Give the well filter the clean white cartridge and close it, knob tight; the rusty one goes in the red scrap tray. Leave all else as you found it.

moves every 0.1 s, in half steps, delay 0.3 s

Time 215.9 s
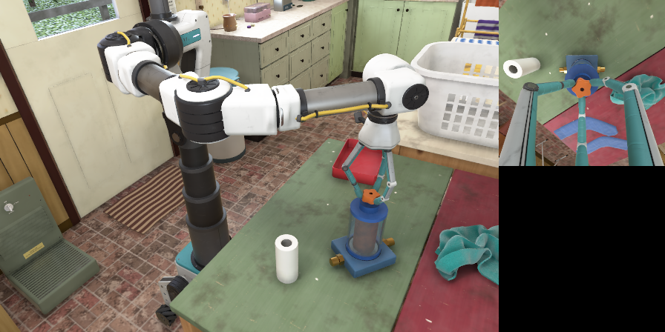C534 R564640417500600500599500485033t500477699i521512699m480512699e477568396

hold
R499484503t500519494m524485491
R499470503
R496454508500502500500
R490446519500506500500
R473454544500518500500
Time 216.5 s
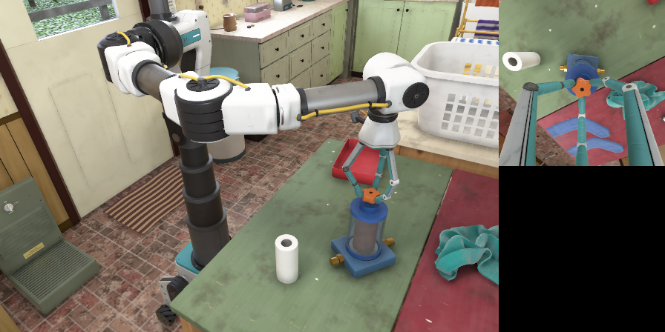C534 R564639417500600500600500492033t500477699i521512699m480511699e478567396

R456470571500530500500
R440494592500542500500
R435514598500548500500
R439538590501550502500e488518491
R448560580501552502500
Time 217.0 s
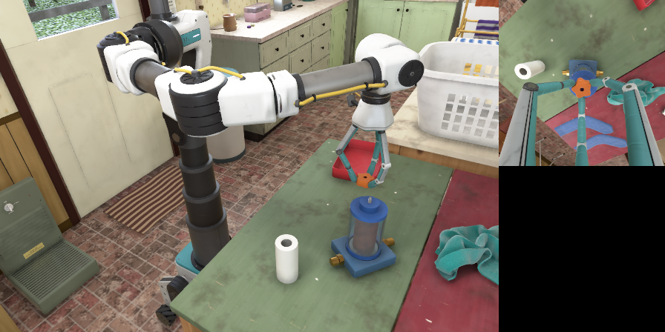C534 R560631424500600500598500482033t500477699i520512699m480511699e476564395

R456582567501552502500
R462596560500552500500
R464604553500552500500
R467608550500552500500
R469608550499552498500
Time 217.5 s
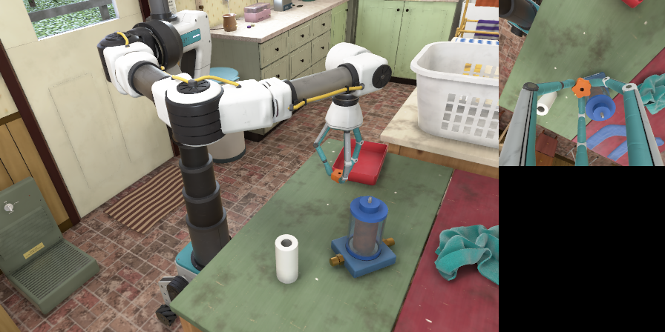C534 R549641439500600500586500449033t500477699i520512699m480511699e474567393

R468610548499552498500
R470610547499550498500
R473612542500548500500
R478614533500538500500
R484610525500524500500
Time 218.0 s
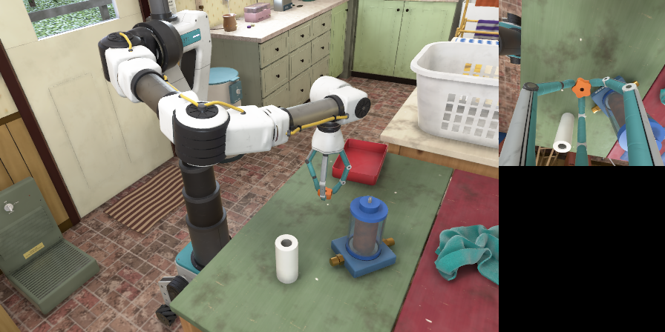C534 R543663449500600499563499422033t500477699i520512699m480511699e474578394

R489594517
R493574509
R498552505
R499536503
R501522502
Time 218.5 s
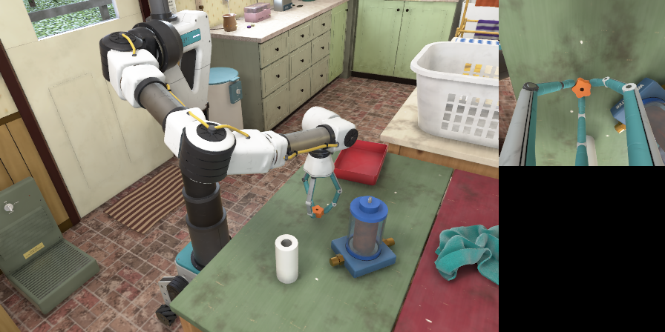C534 R539685454500600499546499411033t500477699i520512699m480511699e474591398

hold
R499502503
hold
hold
R499496503t500510497i487492496m513493496
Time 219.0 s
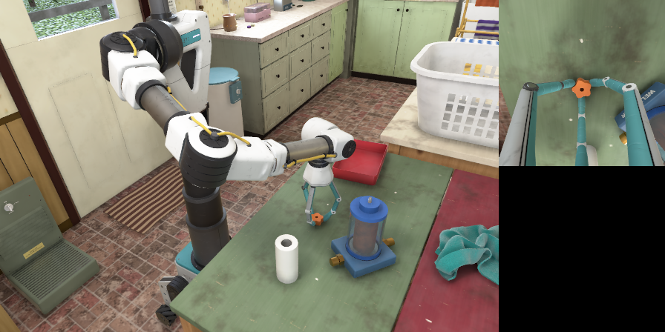C534 R539691454500600499546499411033t500477699i520512699m480511699e474595399

R499494503t500499500i500500501m500500501
Ri501500500m499500500
Rt500499500i501501500m499501500
Rt500499500i501501499m499501499
Rt500498500i502501500m498501500
Rt500492500i507503500m493504500
Rt500489500i509505500m491506500
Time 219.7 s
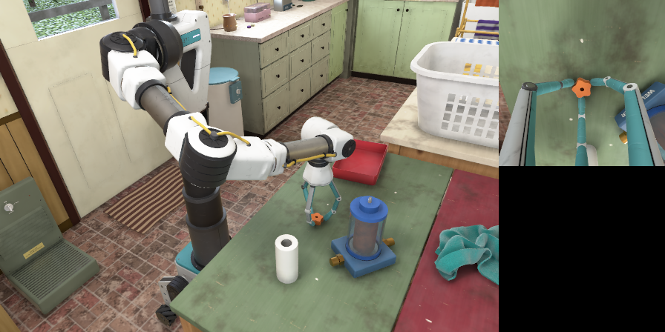C534 R539691454500600499546499411039t500475699i523513700m478512700e474594399

hold
Rm496502500
hold
R499482503t500494500i505503500m495503500
R501454502t500489500i509505500m491506500
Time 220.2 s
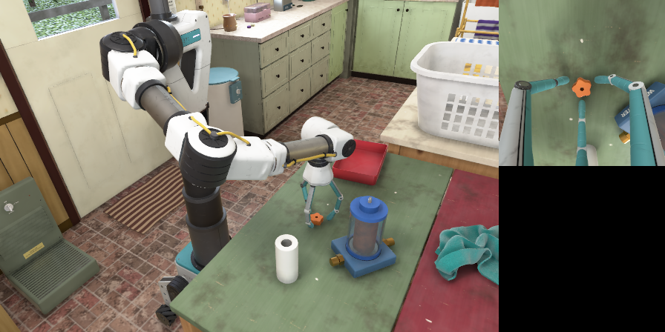C534 R539690454500600499546499411061t500463699i532519699m468518699e474594399

R499424498500500494500t500485500i513507500m487508500
R498404488498500484500t500484500i514508500m485508500
R496398478499500473500t500484500i515509500m485508500
R495402470499500462500t500485500i514508500m487508500
R496416465499498456500e414454444
R495430463498498452500
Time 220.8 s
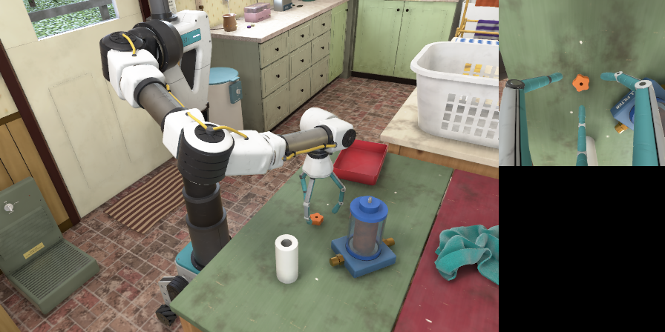C534 R540682454503600499546498411094t500446699i546526700m454527700e472590396

R495438463498498452500
R496442459499498451500m499500500
R497442450499498451500
R498438441499498449500
R501436432499498449500
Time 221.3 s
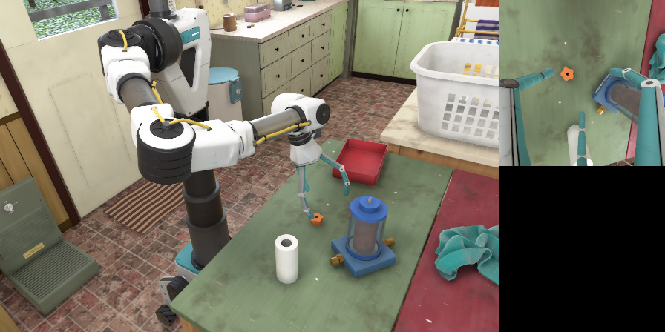C534 R541665446532595498544484412125t500431699i560534700m441535700e457581385

R502434423499498449500
R505432415498498452500
R505432413498498454500
R505440420498498458500
R505450432499498467500
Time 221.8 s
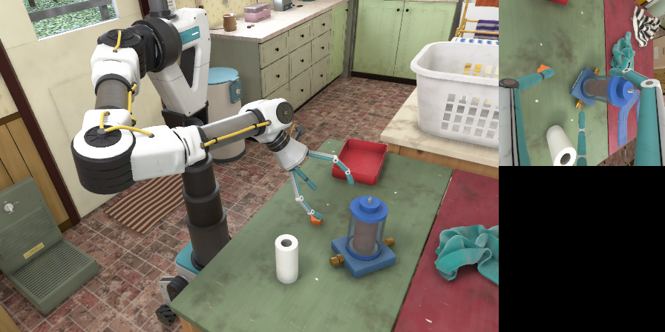C534 R543652434562579499537470412125t500431699i560534700m441534700e432579378

R505466454499498475500
R502480476
hold
hold
hold
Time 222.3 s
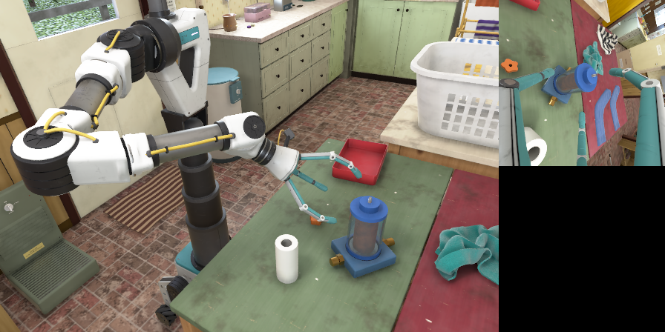C534 R545640419580560499529460413125t500431699i560534700m440534700e412576377

hold
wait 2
R516516503
R535534502
R556558503
R569570503e570536505
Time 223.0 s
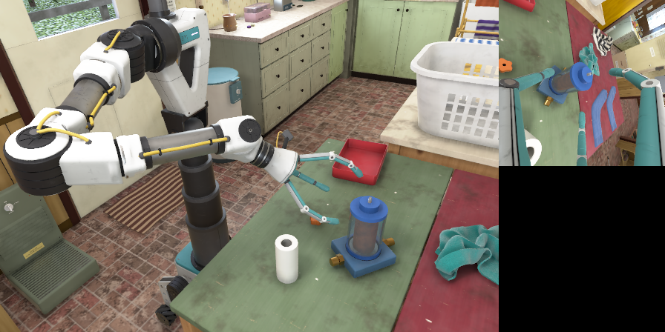C534 R545639417582557499528459413125t500431699i560534700m440534700e410576377

R572574504
R569570503
R556560503
R546546503
R529528502
